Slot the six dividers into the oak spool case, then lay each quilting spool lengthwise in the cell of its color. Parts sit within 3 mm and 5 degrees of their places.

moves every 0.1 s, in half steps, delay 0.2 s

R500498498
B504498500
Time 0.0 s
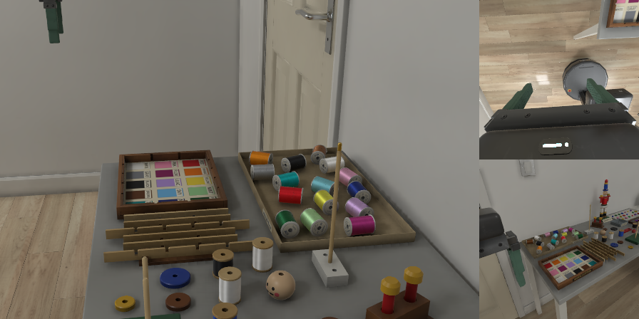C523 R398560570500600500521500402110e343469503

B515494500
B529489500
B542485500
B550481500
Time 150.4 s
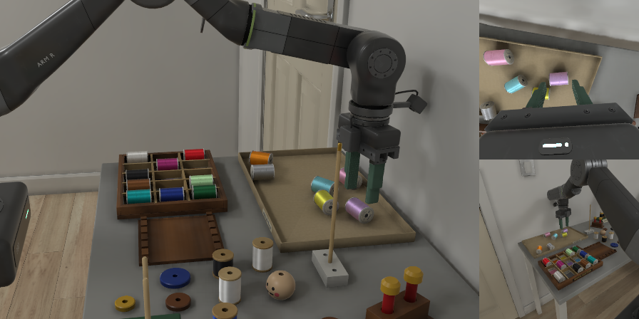C523 R552608468499600500540500408051e466518479

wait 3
R498498502
R496496502
hold
hold
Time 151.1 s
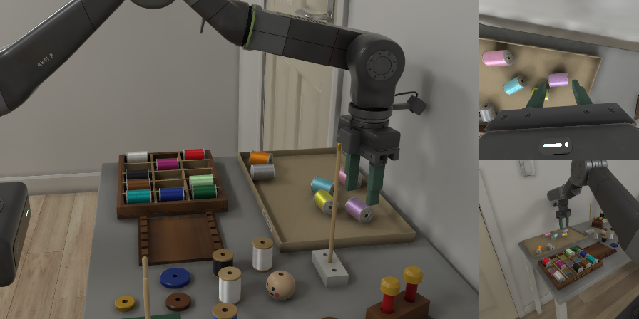C523 R552608469500600500540500408051e465518480

hold
R498514502
R498526502
R498526500
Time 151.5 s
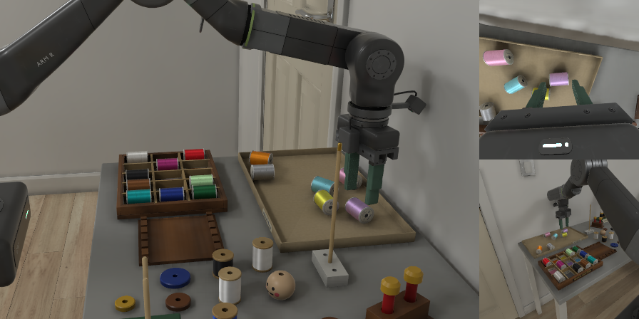C523 R552608469500600500540500408051e466518480

R498516500
R498508500
hold
hold
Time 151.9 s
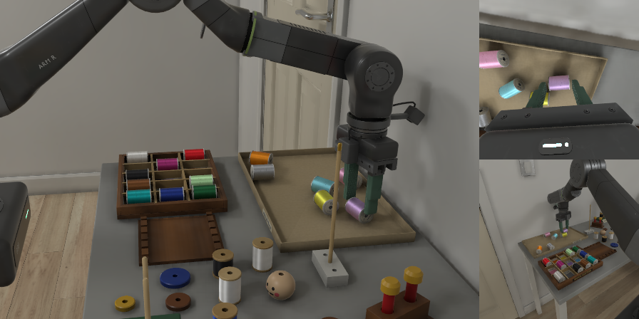C523 R552613469500600500540500408051e467520480

R498498500500500500488
hold
hold
hold
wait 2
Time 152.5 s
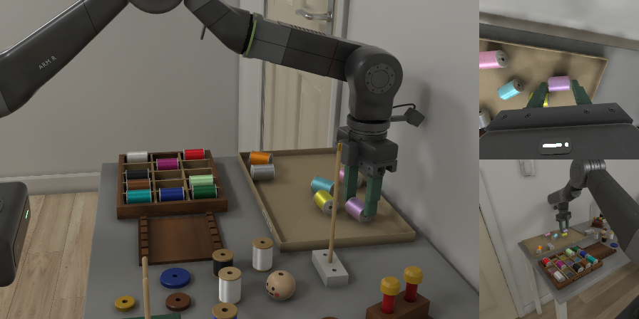C523 R552613469500600500540500408042e467520480

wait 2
R498486502
R498472502
R498458500
R494452500500498500500
R476454507500490500500
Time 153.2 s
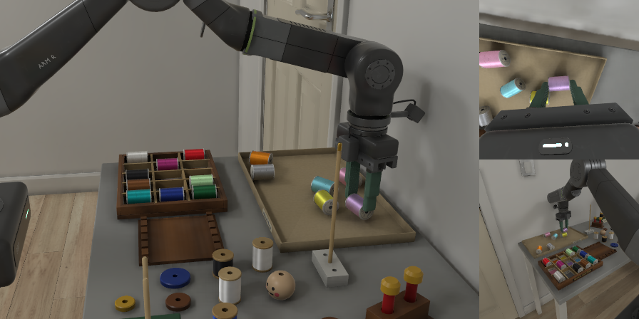C523 R552609469500600500540500408042e465518480

R451462519500480500500
R425472530500468500500
R407478535500458500500
R399484539500456500500
